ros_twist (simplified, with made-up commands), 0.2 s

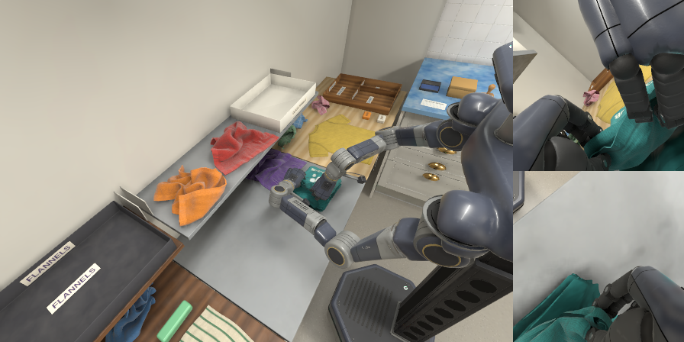R 444 -78 99, 33 -51 -79, 6 85 -53, 4, tips 15 39 124, 21 57 125, 4 58 125, -13 53 122, -28 55 109. L 557 -87 98, 12 -53 -84, 6 85 -53, 2, tips 15 -42 123, 21 -59 125, 4 -58 125, -12 -53 122, -27 -55 109. Base. Camera 239 645 978, 43 -56 -71, -84 -54 -8

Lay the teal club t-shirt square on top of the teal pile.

right_twist: {linear: {x: 0.000, y: 0.006, z: -0.009}, angular: {x: -0.03, y: 0.01, z: -0.02}}
right_gripper: {position: 0.000}
right_thumb: {thumb_x: 0.000, thumb_y: 0.000, thumb_z: 0.000}
right_index: {index_x: 0.000, index_y: 0.000, index_z: 0.000}
right_middle: {middle_x: 0.000, middle_y: 0.000, middle_z: 0.000}
right_ring: {ring_x: 0.000, ring_y: 0.000, ring_z: 0.000}
right_little: {little_x: 0.000, little_y: 0.000, little_z: 0.000}
left_twist: {linear: {x: 0.000, y: 0.005, z: -0.009}, angular: {x: -0.03, y: 0.01, z: 0.00}}
left_gripper: {position: 0.000}
left_thumb: {thumb_x: 0.000, thumb_y: 0.000, thumb_z: 0.000}
left_index: {index_x: 0.000, index_y: 0.000, index_z: 0.000}
left_middle: {middle_x: 0.000, middle_y: 0.000, middle_z: 0.000}
left_ring: {ring_x: 0.000, ring_y: 0.000, ring_z: 0.000}
left_little: {little_x: 0.000, little_y: 0.000, little_z: 0.000}
cmd_vel: {linear: {x: 0.000, y: 0.000}, angular: {z: 0.00}}
